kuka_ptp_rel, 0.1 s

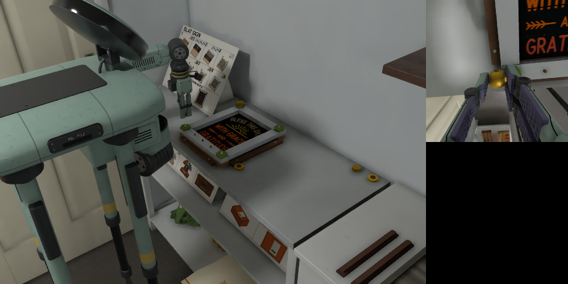R joints -109 110 66 123 60 98 -14, 489 231 95, 0 1 -100, -11 -99 -1, 25. Torso joints 569. Base. Camera -186 -972 848, 46 70 -55, 81 -58 -5

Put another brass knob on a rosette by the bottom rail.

PTP_REL {A1 -0.56, A2 -0.20, A3 0.25, A4 2.02, A5 0.31, A6 -1.22, A7 -3.24}
GRIP(17.7)
SET_torso({t1 1.3})
